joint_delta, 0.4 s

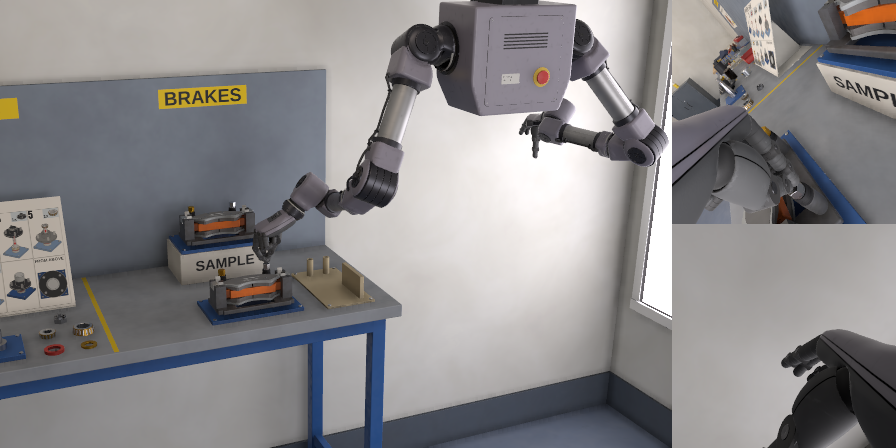R joints -28 35 127 -15 -45 53, 419 -400 1178, 42 -11 -90, 87 -22 43, 96, tips 15 -12 123, 26 105 124, 5 106 125, -16 106 122, -40 102 103. L joints -25 26 96 -18 -72 98, 270 531 968, 1 6 -100, -16 -99 -6, 0, tips 12 -46 122, 20 -48 125, 5 -51 124, -12 -43 57, -28 -40 52. Torso joints 713. Base. Camera -1845 1240 1783, 87 -38 -31, -39 -92 1

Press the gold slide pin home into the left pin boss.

R500499499499501499500t500500500 L496504508502497502500t508470483i499515492m500516491r500500500l500500500 T501 B500500500
